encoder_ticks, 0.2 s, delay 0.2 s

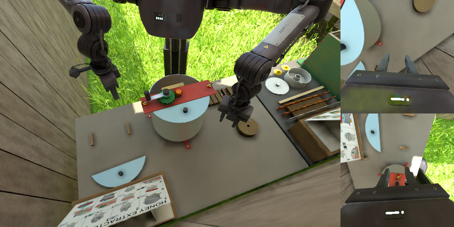R joints 126 33 -122 104 -72 26 -153, 484 -160 415, 1 0 -100, -77 -64 0, 41. L joints 114 54 -123 100 -74 11 113, 487 310 324, 0 0 -100, 34 94 0, 43. Torso joints 813. Base. Camera 866 144 945, -52 -11 -85, -18 98 -1
3487,2423,656,3229,1226,2344,302,41,3340,2668,650,3181,1200,2173,3333,43,813,0,0,2048

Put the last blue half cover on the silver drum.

3486,2422,656,3227,1226,2345,301,41,3340,2667,650,3179,1201,2173,3332,43,813,-1,-66,2198
